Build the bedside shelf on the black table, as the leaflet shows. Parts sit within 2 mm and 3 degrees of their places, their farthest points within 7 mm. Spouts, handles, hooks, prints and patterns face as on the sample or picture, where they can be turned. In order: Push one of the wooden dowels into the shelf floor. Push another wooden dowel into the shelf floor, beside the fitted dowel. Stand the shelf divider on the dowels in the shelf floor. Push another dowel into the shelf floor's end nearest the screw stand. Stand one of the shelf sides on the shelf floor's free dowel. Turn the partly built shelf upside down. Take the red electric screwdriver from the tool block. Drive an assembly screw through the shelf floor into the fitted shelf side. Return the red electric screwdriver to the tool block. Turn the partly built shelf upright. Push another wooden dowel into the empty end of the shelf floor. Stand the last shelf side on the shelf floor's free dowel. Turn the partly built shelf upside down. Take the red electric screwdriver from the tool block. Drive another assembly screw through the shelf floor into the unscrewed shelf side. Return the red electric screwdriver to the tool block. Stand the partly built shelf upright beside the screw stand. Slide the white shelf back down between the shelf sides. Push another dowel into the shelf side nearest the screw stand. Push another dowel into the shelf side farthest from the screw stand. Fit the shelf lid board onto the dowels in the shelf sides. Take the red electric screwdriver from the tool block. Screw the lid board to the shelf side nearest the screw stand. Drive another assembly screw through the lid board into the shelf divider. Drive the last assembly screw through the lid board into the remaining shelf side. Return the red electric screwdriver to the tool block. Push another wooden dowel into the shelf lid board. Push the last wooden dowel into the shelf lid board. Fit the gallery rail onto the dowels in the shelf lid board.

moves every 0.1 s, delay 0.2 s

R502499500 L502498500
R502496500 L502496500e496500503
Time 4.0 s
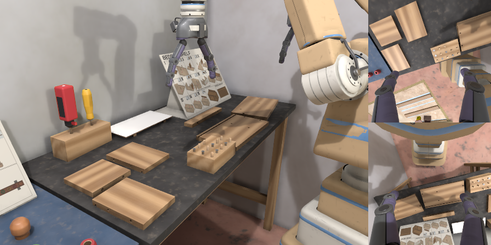C521 R592534493500600500422500437126t500426646i500574647e649473496 L505539434500600500578500563126t500575646i500426647e562470434

R502490499e497494498 L502489499e493498508
R502481499e496487497 L501481499e491492510
R502475499e495482494 L501474499e492485505
R502472500e496480490 L502471500e495479498
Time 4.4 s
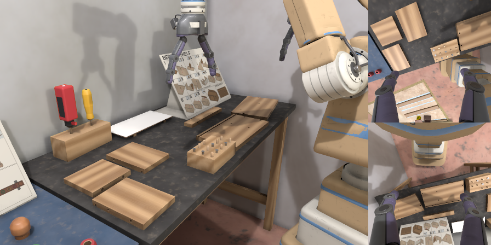C521 R592530492500600500422500437126t500426646i500574647e649470495 L505535434500600500578500563126t500575646i500426647e561468436

R502474500e496481492 L502473500e497478496
R502477500e497481496 L502476500e498478497
R501478500e497481497 L502478500e498479498
R501481500e497481502 L501481500e498480501
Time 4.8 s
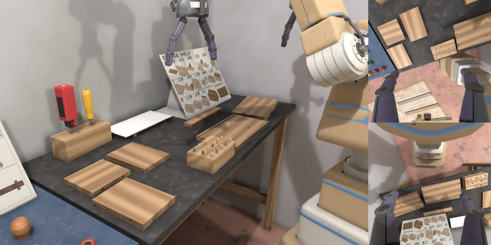C521 R592519492500600500422500437126t500426646i500574647e648461492 L505524434500600500578500563126t500575646i500426647e560459435

R502487500e497484507 L501487500e498485504
hold
hold
hold
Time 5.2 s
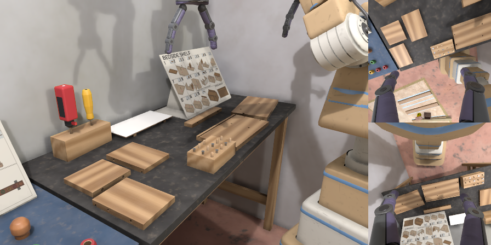C521 R592514493500600500422500437126t500426646i500574647e647454494 L505519434500600500578500563126t500575646i500426647e560453436

hold
hold
R502497500 L502496500
R502492500e505490500 L502490500e499493499
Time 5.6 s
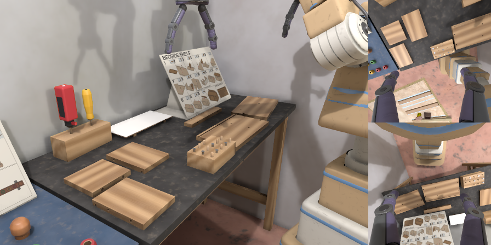C521 R592514493500600500422500437126t500426646i500574647e647454494 L505519434500600500578500563126t500575646i500426647e560453436

R502484500e509478502 L502482499e499485499
R503475499e511471500 L502475499e498478498
R503471499e507472495 L502471500e498476495
R502472500e503476495 L501472500e498477495
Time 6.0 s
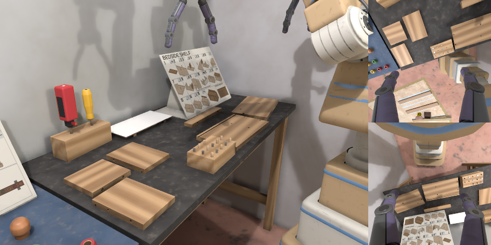C521 R592508493501600500422500437126t500426646i500574647e651447493 L505513434500600500578500563126t500575646i500426647e560447435

R501476500e500479498 L501475499e498479497
R501478500e499480500 L501478500e498480500
R502480500e498480502 L502480500e499480502
R502485500e497482506 L502486500e499483505
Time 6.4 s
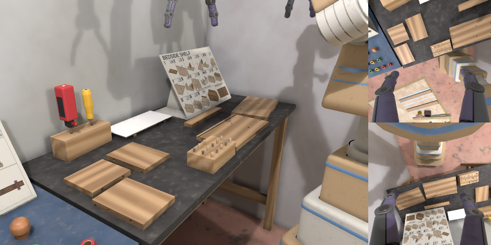C521 R592498492500600500422500437126t500426646i500574647e652437492 L504502434500600500578500563126t500575646i500426647e560437434

L502493500
L502497500
R502500500
hold
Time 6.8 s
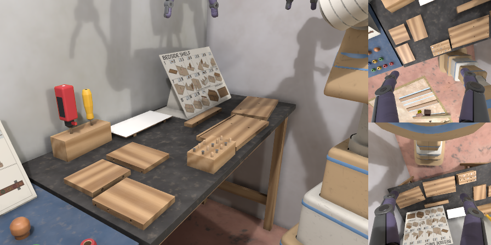C521 R592494493500600500422500437126t500426646i500574647e652432494 L505499434500600500578500563126t500575646i500426647e560433435

hold
hold
L502499499
L501501497499498500500
L500503493497496500500
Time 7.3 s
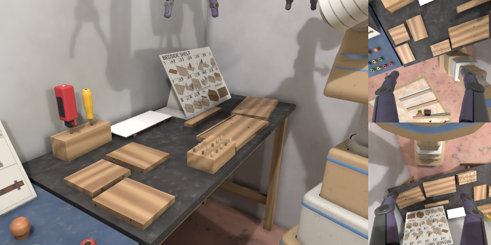C521 R592494493500600500422500437126t500426646i500574647e652432493 L505499434500600500578500563126t500575646i500426647e560433435

L500505489496495499500
L500507486495493499500e492509509
L500508483494491499500e491511511
L501509479492490499500e491513513
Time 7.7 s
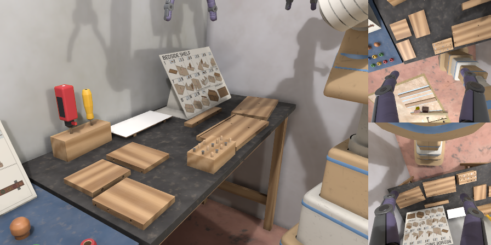C521 R592494493500600500422500437126t500426646i500574647e652432493 L504502430502600495573502568126t500575646i500426647e558435437

L501510476490489499500e490515514
L502510472489487500500e489518516
L503509470487485500500e488520517
L504506468486484501500e488522517
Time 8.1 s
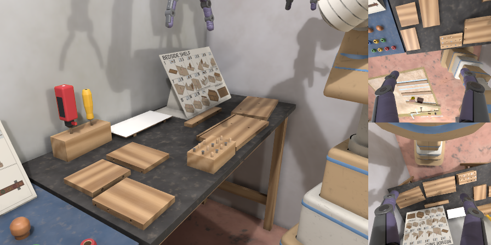C521 R592494493500600500422500437126t500426646i500574647e652432493 L504507419505598483561511579126t500575646i500426647e554441443

L506504466484483502500e488526519
L508502466483483503500e489529519
L509499465481483504500e489532520
L509493466479483506500e490536520
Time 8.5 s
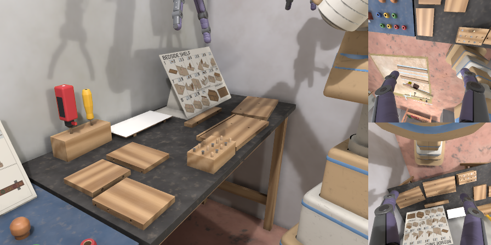C521 R592494493500600500422500437126t500426646i500574647e652432493 L505509405509593464540530587126t500575646i500426647e550451451

L508485468476484508500e492539520
L502472474470487509500e494542518
L493452483460489511500e496547518
L484435501451493513500e498549516
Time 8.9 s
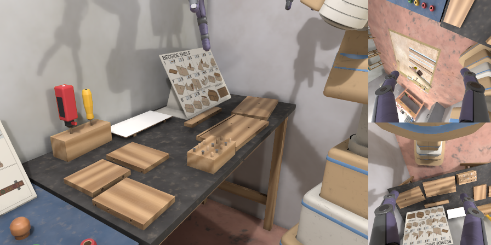C521 R592494493500600500422500437126t500426646i500574647e652432493 L507501390511572432513567573126t500575646i500426647e547467459

L480424523444497517500e502553514
L486427540443498520500e501555510
Re499501500 L498433547443495525500e496558502
L513446545448493529500e490557493
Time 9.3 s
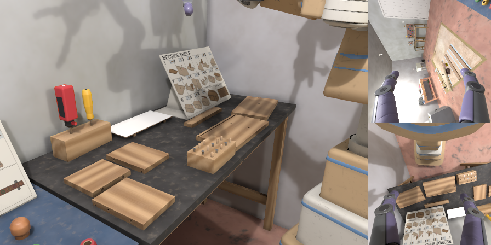C521 R592494493500600500422500437126t500426646i500574647e652432494 L500469400507505400486599504126t500575646i500426647e547488464

L523459547451494531500e487557486
L530470556450497533500e487557480
L534485569448502534500e490557475
L537502578446508534500e492556469
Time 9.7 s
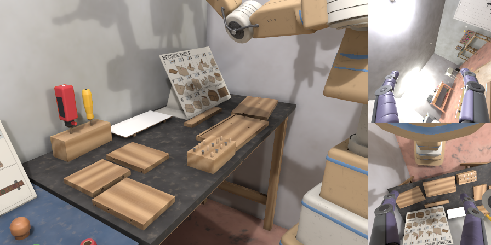C521 R592494492500600500422500437126t500426646i500574647e652432493 L508453419522451415453570447126t500575646i500426647e543511460

L539521581446513532500e494553464
L542541579445519531500e495550459
L545558573443526530500e495546453
L542558552444534528500e487533447
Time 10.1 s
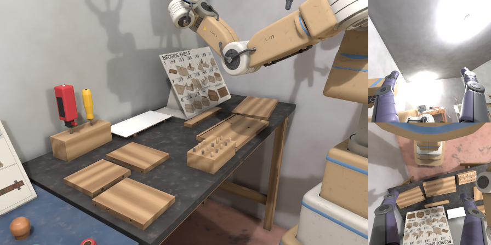C521 R592494493500600500422500437126t500426646i500574647e652432493 L524460454543418462424489436126t500575646i500426647e541534445

L533541529447540526500e473514443
L524521513448543522500e463497441
L519512509447540516500
L520518513441536511500
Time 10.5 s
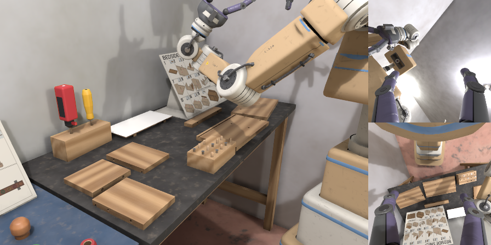C521 R592494493500600500422500437126t500426646i500574647e652432493 L538479470562422495423438513126t500575646i500426647e532543423

L522530519438529507500
L526538527443519506500e474466452
L530540532456507509500e481468470
L533542532470498516500e484469485
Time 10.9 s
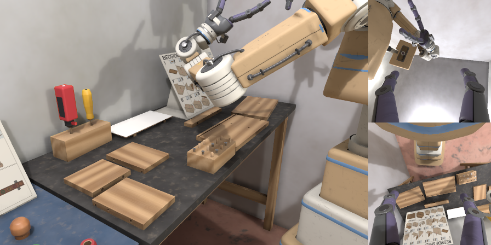C521 R592494492500600500422500437126t500426646i500574647e652432493 L548491479574437525451475583126t500575646i500426647e519532401

L533549526478495523500e486470492
L532557516483495529500e488471496
L531559505487498533500e489471500
L530554500494503537500
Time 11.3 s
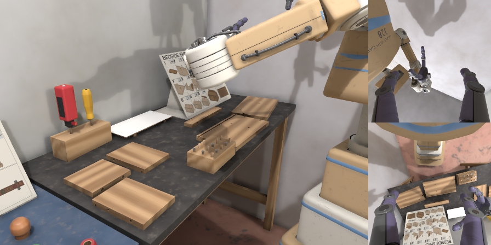C521 R592494493500600500422500437126t500426646i500574647e652432494 L562513490585470544452493587126t500575646i500426647e514521397

L527538501503509537500
L522522504508513534500
L517516504510515532500
L509514501510515531500
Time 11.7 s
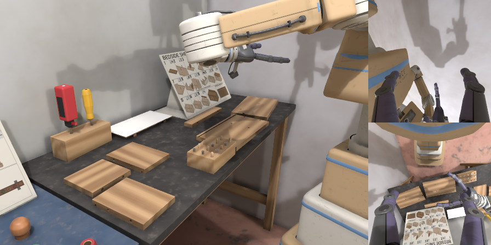C521 R592494493500600500422500437126t500426646i500574647e652432493 L573533491592515536469472591126t500575646i500426647e511509406

L501514499509515531500e501457530
L493513497509515531500e503456526
L486512496508515530500e506457522
L480509495506515530500e509457520
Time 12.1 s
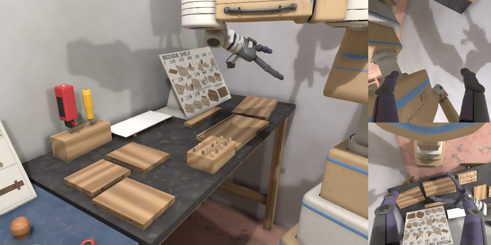C521 R592494493500600500422500437126t500426646i500574647e652432493 L573541490584550521506454588126t500575646i500426647e511492417

L475506494505514529500e512459517
L471502493504513527500e513459512
L468498492503512526500e515462511
L467494493502511525500
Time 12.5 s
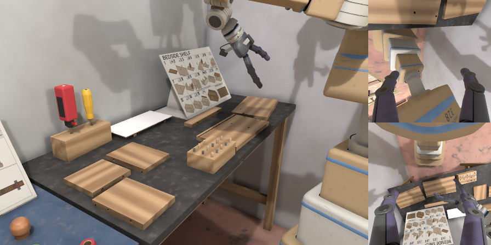C521 R592494493500600500422500437126t500426646i500574647e652432493 L562545488560579511542457580126t500575646i500426647e515475423

L467491492500510523500
L467489492499509521500
L469486492499508519500
L471485492499507518500
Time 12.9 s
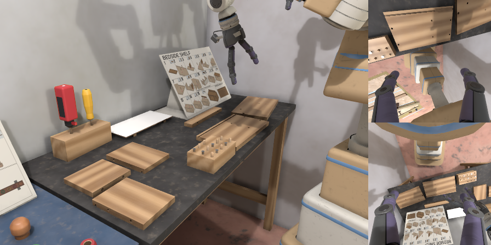C521 R592494493500600500422500437126t500426646i500574647e652432493 L546543484533594505565473571126t500575646i500426647e521462425

L475485492499506515500
L479485492499505513500
L482486493498503511500e513484501
L486488494498502509500
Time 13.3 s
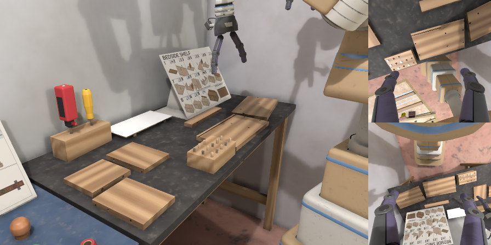C521 R592494493500600500422500437126t500426646i500574647e652432493 L534537481511599502575490565126t500575646i500426647e526454425

L490490496499502507500
L494493497499502505500
L497496498
hold
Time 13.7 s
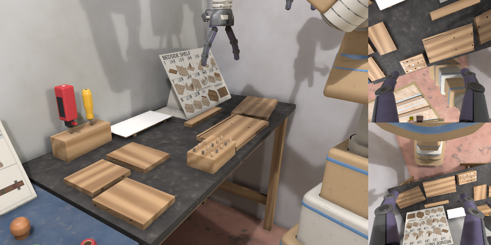C521 R592494493500600500422500437126t500426646i500574647e652432493 L528533479501600500578499563126t500575646i500426647e529449425

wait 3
L503498500
L504497499
hold
hold
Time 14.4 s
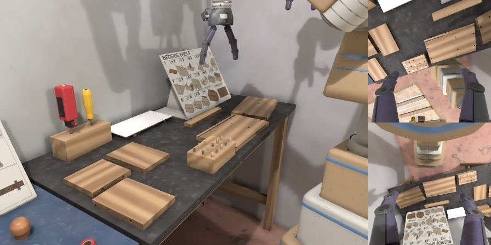C521 R592494493500600500422500437126t500426646i500574647e652432493 L528533479501600500578500563126t500575646i500426647e529449425

hold
R503506501500501500500t500505500i500494500 L502499500
R504515503500503500500t500512500i500488500
R505527505500505500500i500489500
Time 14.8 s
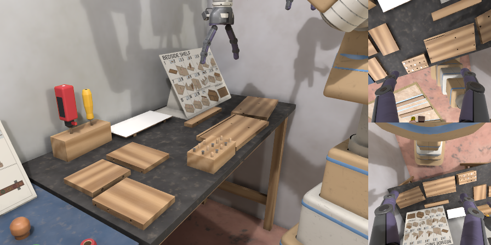C521 R592494493500600500422500437126t500426646i500574647e652432494 L528532478501600500578500563126t500575646i500426647e529449425

R506537507500507501500t500510499i500490499
R507548509500509501500t500507500i500489500
R508555510500510500500t500506500i500489500
R508558510500511500500t500505500i500488500e488527537
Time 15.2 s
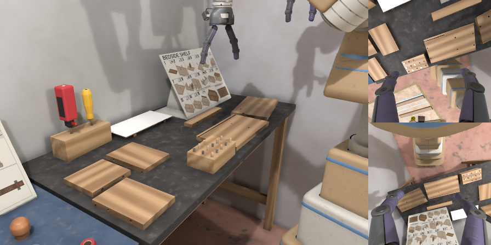C521 R594511496500600500416500445101t500441646i500558647e649437510 L528533479501600500578500563126t500575646i500426647e529449425

R508559510500511501500t500506500i500489500e489529532
R509559511500511501500t500507500i500489500e488532529
R509558511500511500500t500508500i500488500e488534525
R509558511500511500500t500508500i500488500
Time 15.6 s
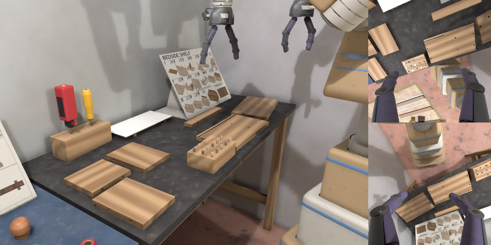C521 R596533500500600500409500458083t500447646i500546647e644450524 L528533478501600500578500563126t500575646i500426647e529449424

R508557510500510501500t500508500i500488500
R508556510500510501500t500508500i500488500
R508554510500510501500t500508500i500488500
R506543509500508501500t500511500i500487500e494529509
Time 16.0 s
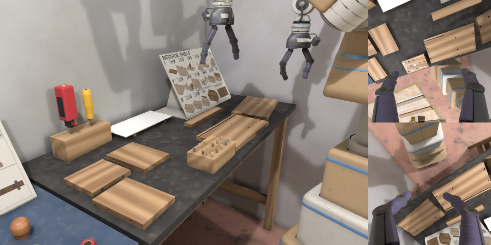C521 R599558504500600500404500472060t500456646i500533647e639466532 L528532478501600500578500563126t500575646i500426647e529449424

R505532507501506501500t500512500i500489500
R504519503501504500500t500512500i500494500
R503510501500502500500t500512500i500496500
Rt500509500
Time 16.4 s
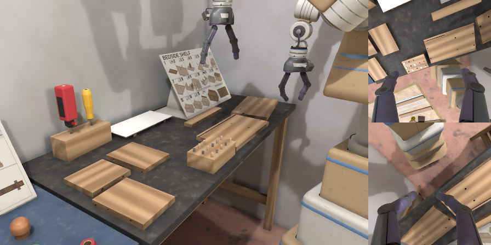C521 R601576508500600500401500483033t500469646i500519647e637476535 L528532479500600500578500563126t500575646i500426647e529449424

Rt500511496i500481492
Rt500505500i500499500
Rt500512496i500484493
Rt500500502i500509503
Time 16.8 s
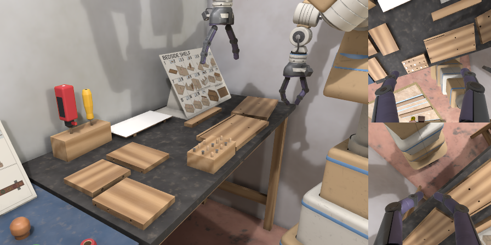C521 R601577508500600500401500484010t500482645i500509644e637477535 L528533478501600500578500563126t500575646i500426647e529449424

hold
R502498500t500495502
R503497500
hold
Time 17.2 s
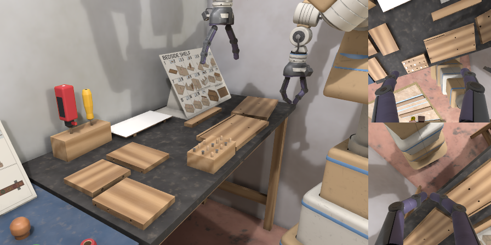C521 R601577508500600500401500484012t500485646i500513646e637477535 L528533478501600500578500563126t500575646i500426647e529449424

hold
hold
B500503500
B500510501
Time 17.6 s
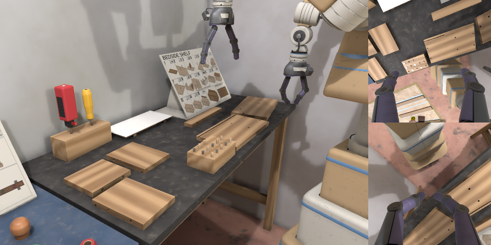C521 R601577508500600500401500484016t500483646i500516646e637476535 L528533478501600500578500563126t500575646i500426647e529449424

B501521501
B501534502
R498499497 B501544503
B502553504
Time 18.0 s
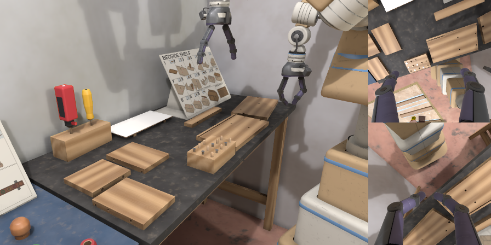C521 R595577503500600500401500484016t500483646i500516646e630476530 L522532474500600499578500563126t500575646i500426647e523449419

B502559504
B502566504
B502568504
B502568504
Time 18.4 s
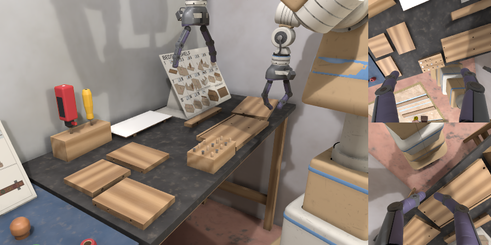C521 R572577485500600500402500482016t500483646i500516646e610476515 L499532455500600500577500564126t500575646i500426647e504449403

B502567504
B502564504
B502557504
B501549504
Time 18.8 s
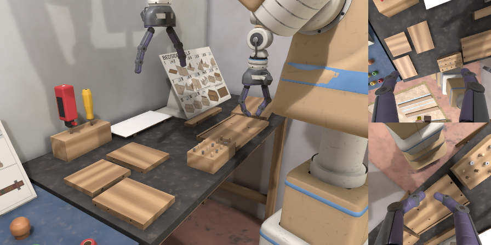C521 R551577469500600500402500481016t500483646i500516646e587476498 L479533438501600500576500565126t500575646i500426647e482449384

L504498501500500501500 B501540503
B501530502
L502498500 B501518501
hold
